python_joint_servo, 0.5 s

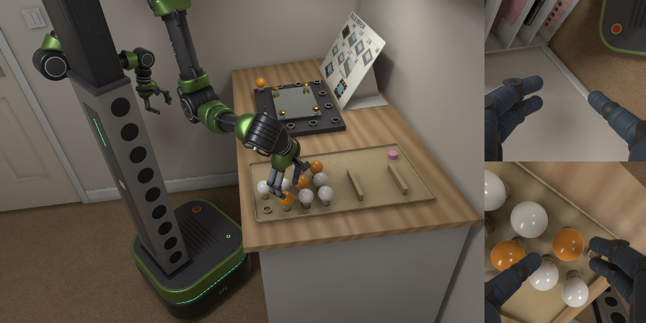R joints 97 3 103 42 -109 93, 103 -608 893, 0 1 -100, -100 -6 0, 48, tips 0 -33 145, 12 32 147, -12 32 147. L joints -1 -51 132 0 -97 1, 163 219 842, 39 0 -92, -92 0 -39, 46, tips 0 32 145, 12 -31 147, -12 -30 147. Torso joints 692. Base. Camera -439 -1171 1594, 46 65 -61, 75 -65 -12
right.servo_j([1.691, 0.046, 1.796, 0.733, -1.895, 1.617])
right.gripper.move(0.048)
right.move_thumb(0.000, -0.033, 0.145)
right.move_index(0.012, 0.032, 0.147)
right.move_middle(-0.012, 0.032, 0.147)
left.servo_j([-0.016, -0.896, 2.296, 0.004, -1.697, 0.014])
left.gripper.move(0.046)
left.move_thumb(0.000, 0.032, 0.145)
left.move_index(0.012, -0.031, 0.147)
left.move_middle(-0.012, -0.030, 0.147)
torso.move(0.692)
base.move(0.000, 0.000, 0.000)

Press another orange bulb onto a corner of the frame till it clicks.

right.servo_j([1.695, 0.020, 1.710, 0.705, -1.805, 1.540])
left.move_thumb(0.000, 0.033, 0.146)
left.move_middle(-0.012, -0.031, 0.146)
